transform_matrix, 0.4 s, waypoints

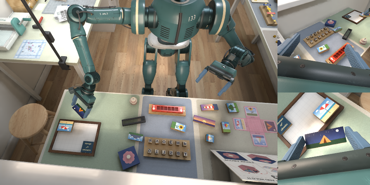R 510 -523 87, 50 -45 -74, -66 -76 2, 98. L 446 131 254, 68 -65 -34, -73 -64 -22, 110. Base. Camera 870 -164 907, -50 -4 -86, -4 100 -2
right matrix: 0.568 -0.655 0.498 0.510 -0.477 -0.755 -0.449 -0.523 0.671 0.017 -0.741 0.087; gripper: 0.098
left matrix: 0.074 -0.732 0.678 0.446 -0.403 -0.644 -0.651 0.131 0.912 -0.225 -0.343 0.254; gripper: 0.110
base: 0.000 0.000 0.000

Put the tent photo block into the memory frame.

right matrix: 0.725 -0.221 0.652 0.562 -0.152 -0.975 -0.162 -0.494 0.671 0.018 -0.741 0.083; gripper: 0.091
